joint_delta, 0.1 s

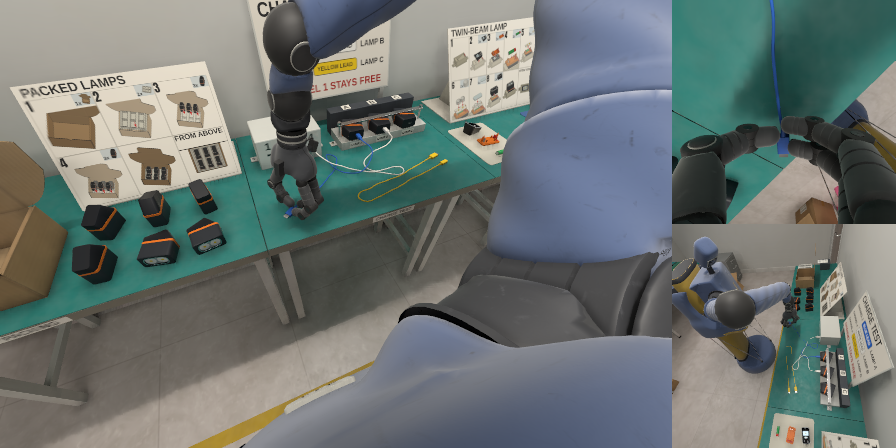R joints -46 137 45 134 -54 17 -27, 548 -211 41, -4 12 -99, -94 -35 0, 5, tips 0 -17 159, 15 6 160, -15 16 160. Torso joints 507. Base. Camera 119 -48 518, 53 -35 -77, -56 -83 0

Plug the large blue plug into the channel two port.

R512483508499490497659495t500503498i500498499m500496499 B500500500
